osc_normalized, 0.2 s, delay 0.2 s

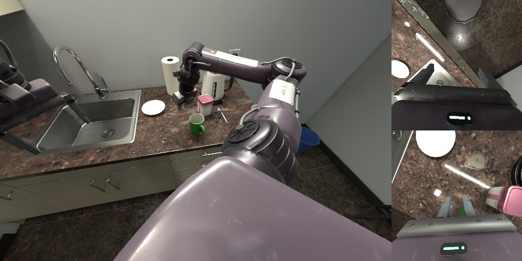R 460 -471 132, 33 -8 -94, -23 -97 0, 28. L 510 -46 314, 0 0 -100, 0 100 0, 110. Camera 99 -68 580, 36 -53 -77, -83 -56 0

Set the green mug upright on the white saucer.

[-0.210, 0.004, -0.005, -0.004, -0.007, 0.029, -0.62, -0.002, 0.006, 0.001, 0.000, 0.000, 0.000, -1.00]
